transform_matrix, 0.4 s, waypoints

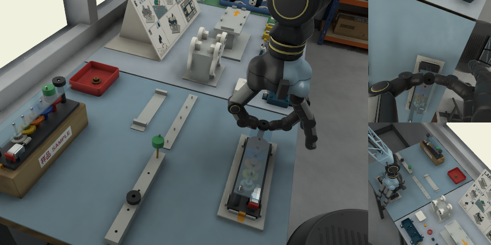R 529 58 65, -4 0 -100, -99 -16 4, 19, tips 0 -23 157, 30 95 176, 0 19 160, -30 95 176. Camera 594 589 502, 15 -74 -66, -96 -26 8
matrix: 0.162 -0.986 -0.036 0.529 -0.987 -0.162 -0.002 0.058 -0.004 0.036 -0.999 0.065; gripper: 0.019; thumb: 0.000 -0.023 0.157; index: 0.030 0.095 0.176; middle: 0.000 0.019 0.160; ring: -0.030 0.095 0.176

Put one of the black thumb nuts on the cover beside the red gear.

matrix: 0.220 -0.975 0.003 0.529 -0.975 -0.220 0.003 0.058 -0.003 -0.003 -1.000 0.065; gripper: 0.022; thumb: 0.000 -0.024 0.157; middle: 0.000 0.020 0.159; ring: -0.030 0.096 0.176
